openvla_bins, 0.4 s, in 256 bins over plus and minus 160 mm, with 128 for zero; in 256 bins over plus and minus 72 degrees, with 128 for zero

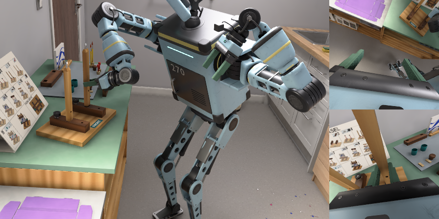R -343 -119 1475, -92 11 37, 30 -41 86, 23. L 161 -135 1141, -57 77 30, -16 -46 87, 110. Base. Camera 765, 8 -89 -45

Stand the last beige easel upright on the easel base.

128 132 129 128 129 128 1 128 128 128 128 128 128 255 128 128 128
